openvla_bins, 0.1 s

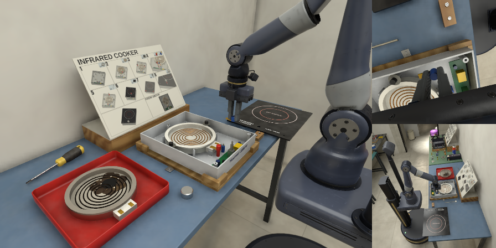R 177 -28 857, 0 89 45, 78 28 -56, 15. Base. Camera 466, 0 -89 -45

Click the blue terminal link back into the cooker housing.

120 135 113 128 128 128 0 128 128 128
